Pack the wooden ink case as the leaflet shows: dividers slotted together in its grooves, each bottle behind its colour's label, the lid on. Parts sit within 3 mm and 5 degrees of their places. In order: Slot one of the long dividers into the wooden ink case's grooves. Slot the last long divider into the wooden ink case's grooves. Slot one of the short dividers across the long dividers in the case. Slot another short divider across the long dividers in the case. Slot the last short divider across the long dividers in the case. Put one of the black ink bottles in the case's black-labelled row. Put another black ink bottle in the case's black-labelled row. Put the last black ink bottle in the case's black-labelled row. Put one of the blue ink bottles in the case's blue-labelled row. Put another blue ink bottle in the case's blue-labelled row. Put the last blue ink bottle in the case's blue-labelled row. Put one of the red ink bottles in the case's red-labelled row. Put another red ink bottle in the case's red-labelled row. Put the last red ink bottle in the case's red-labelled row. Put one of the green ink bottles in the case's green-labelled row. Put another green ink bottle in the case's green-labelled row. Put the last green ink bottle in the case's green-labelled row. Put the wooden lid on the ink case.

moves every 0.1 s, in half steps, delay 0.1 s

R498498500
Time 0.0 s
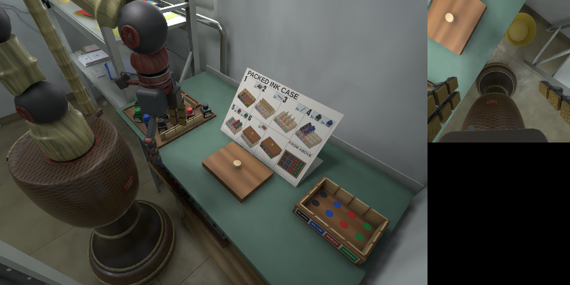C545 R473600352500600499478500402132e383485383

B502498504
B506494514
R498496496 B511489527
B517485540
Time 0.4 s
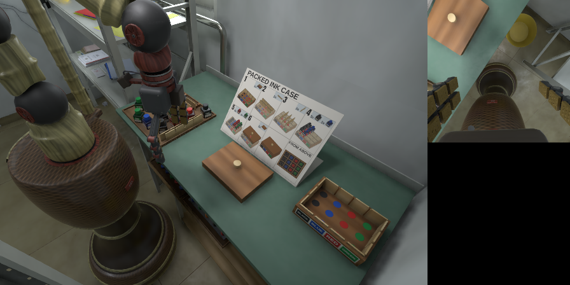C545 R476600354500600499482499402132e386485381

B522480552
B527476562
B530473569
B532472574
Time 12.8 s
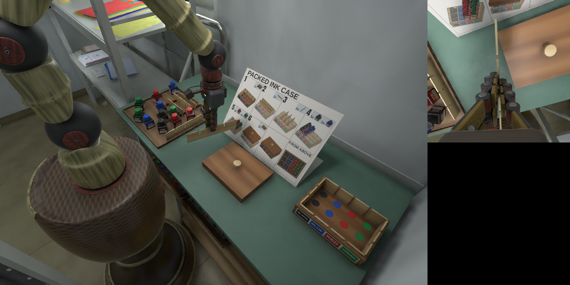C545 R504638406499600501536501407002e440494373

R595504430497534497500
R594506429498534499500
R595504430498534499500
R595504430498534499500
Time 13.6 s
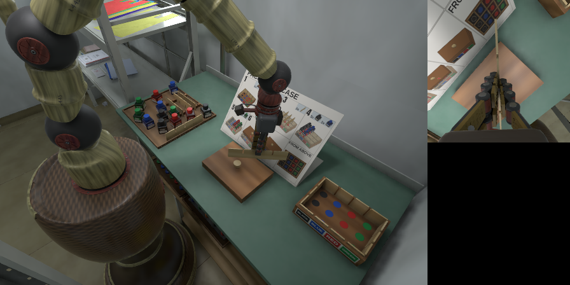C545 R545640378499600501487501401002e466504366

R597504434498536499500
R597504437498534499500
R599504438498534499500
R599504438498532499500
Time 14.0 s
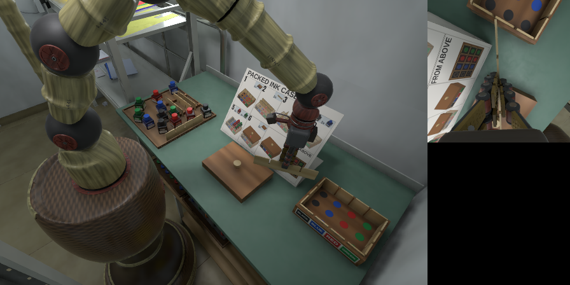C545 R566641364498600501462500407002e481514361

R598504440500532497500
R598502443498532496500
R599502444497532497500
R597502447498532499500
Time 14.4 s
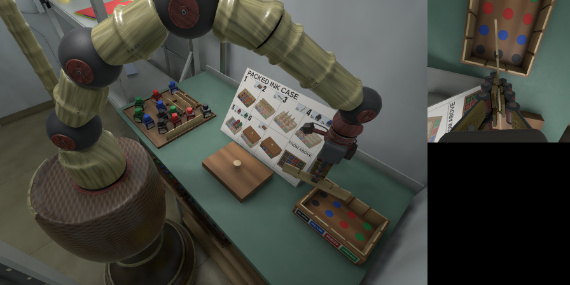C545 R587642352499600501441500419002e495527355

R593504449500530497500
R570502461500522497500
R543500476500514497500
R520496491498508496500
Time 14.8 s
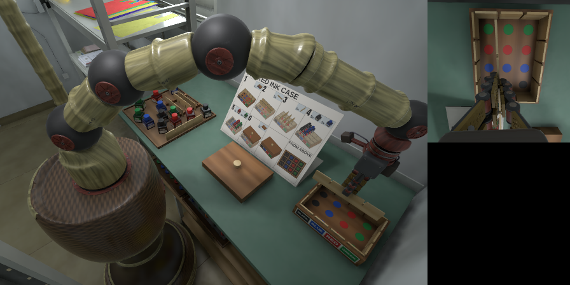C545 R605644342498600501427500432002e506542350

R508494496498504499500
hold
R500500500500502500500
hold
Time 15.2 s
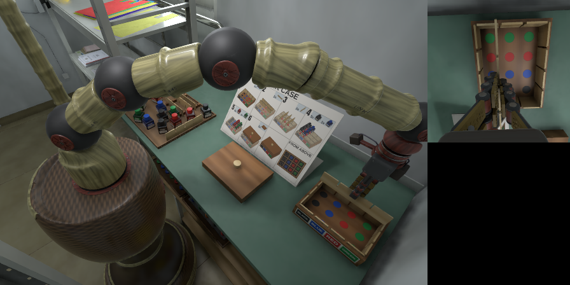C545 R607643341499600501425500434002e507544350

hold
R496494502
hold
R495494503
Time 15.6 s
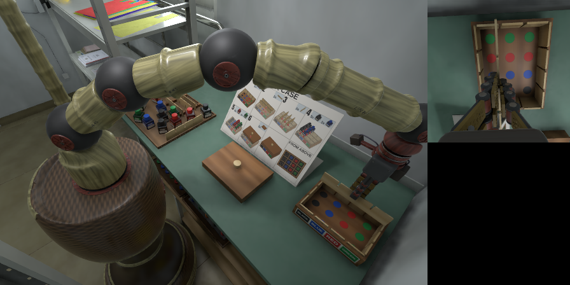C545 R608644341499600501425500434002e507543350

R493494505
hold
hold
hold
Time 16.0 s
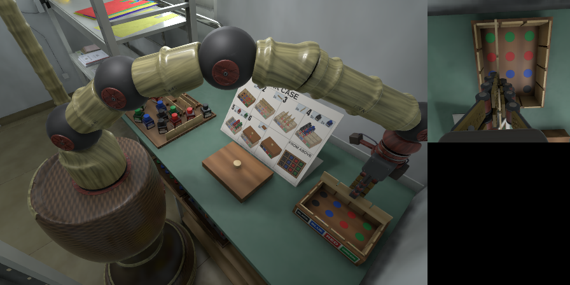C545 R607643342499600501425500434002e506543350

R493498492498500499500
R491502485497498497500
R493514489495498493500
R497526497492500491500
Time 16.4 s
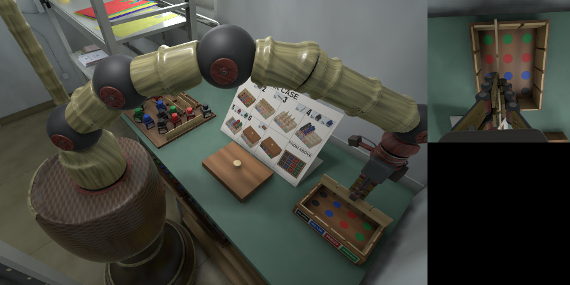C545 R607645339501600499425500433002e505542350

R496532502492500494500
R497526503
R495518503
R493510502
